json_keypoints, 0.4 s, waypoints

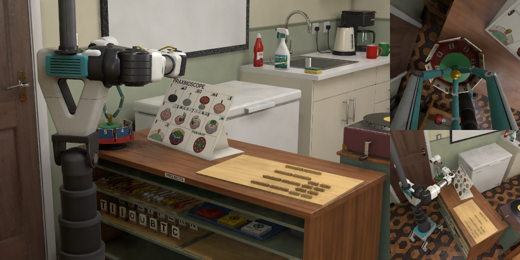R 583 113 955, 0 0 -100, -51 -86 0, 22, tips 0 -16 199, 16 10 199, -15 10 199. Base. Camera -1814 -867 1543, 94 24 -25, 24 -97 0
{"arm": {"points": [582.7, 112.3, 1075.1, 593.7, 131.0, 955.1, 572.0, 94.5, 955.0], "thumb": [0.0, -16.2, 198.9], "index": [15.7, 9.7, 199.1], "middle": [-15.1, 10.2, 199.1]}, "base": [0.0, 0.0, 0.000]}

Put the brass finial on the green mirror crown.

{"arm": {"points": [582.6, 112.1, 1074.2, 589.8, 124.3, 954.3, 575.8, 100.7, 954.1], "thumb": [1.0, -5.2, 195.9], "index": [-2.5, 0.6, 192.1], "middle": [1.9, 0.2, 193.1]}, "base": [0.0, -0.1, 0.000]}
